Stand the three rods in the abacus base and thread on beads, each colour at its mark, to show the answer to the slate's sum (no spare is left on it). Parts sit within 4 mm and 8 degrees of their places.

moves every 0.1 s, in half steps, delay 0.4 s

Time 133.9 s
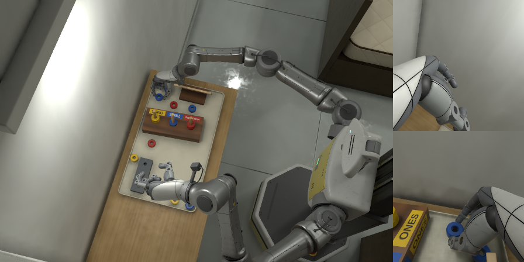C569 R472924459482588457407500538017t515527634i517573635m507547574r489544566e592878476 L479803335464557573589500545027t515479623i516419624m507453580r489457571e554840258

R471432425500504500500t500510497r500501499
R495434427t500510498m500502499r500502499
R524436433501504502500t500510498
R563456457501504502500t500510498e542440545
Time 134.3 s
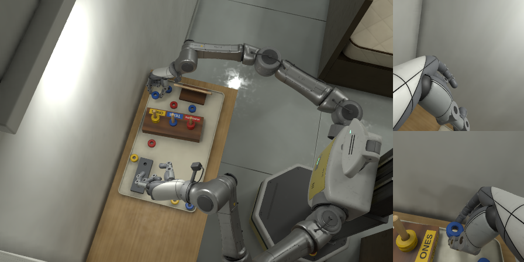C569 R469907451482588457407500538016t515528634i516573635m507547570r489545562e588869470 L479802335463557573589500545027t515479623i516419624m507453580r489457571e554840258

R593480481498504501500t500511498e564442572
R604496496t500511498
R598502502499502498500t500511498
R578502504t500510498
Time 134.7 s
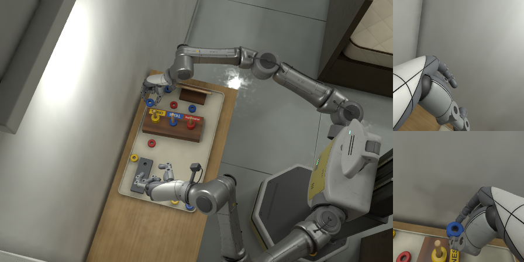C569 R466893435481589457409500540018t515527634i516573635m507549568r489547560e585858463 L478803335464557573589499545027t515479623i516419624m507453580r489457571e554840258

R557502502t500510498
R532502500t500511498
R513500502t500511498
Rt500511498
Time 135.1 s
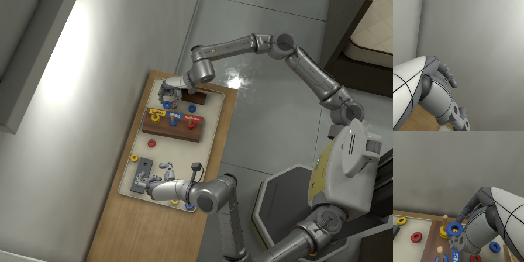C569 R486891433479588458410499543018t515527634i516573635m507549568r489547560e601846478 L479802335464557573589500545027t515479623i516419624m507453580r489457571e554840258

Rt500510497
Rt500510497
Rt500510497
R499498491t500510498
